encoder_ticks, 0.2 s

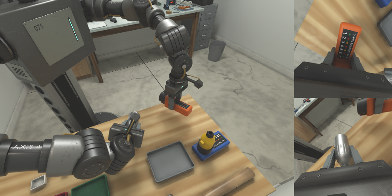R joints 91 37 -122 88 -20 48 -117, 513 -135 82, -29 78 -55, 96 22 -20, 44. L joints 95 -2 -113 52 -68 21 -50, 638 41 72, 1 -12 -99, -30 -95 11, 46. Torso joints 638. Camera 733 -404 554, -33 63 -70, 91 40 -7
3086,2471,665,3049,1820,2589,712,44,3125,2025,768,2642,1270,2286,1482,46,638

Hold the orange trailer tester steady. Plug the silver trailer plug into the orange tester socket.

3078,2482,696,3040,1798,2603,806,34,3105,2071,855,2718,1256,2204,1675,35,639
